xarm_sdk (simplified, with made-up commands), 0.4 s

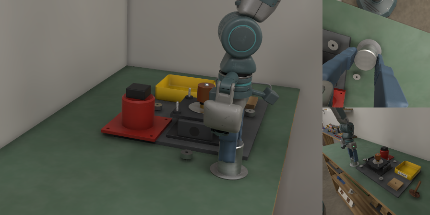R 428 273 48, 0 0 -100, -29 96 0, 49. Camera 40 1086 488, 53 -77 -36, -82 -58 4
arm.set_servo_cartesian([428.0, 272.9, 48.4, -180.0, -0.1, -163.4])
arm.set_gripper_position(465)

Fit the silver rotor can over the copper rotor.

arm.set_servo_cartesian([428.0, 272.5, 56.6, -179.9, -0.1, -163.4])
arm.set_gripper_position(373)
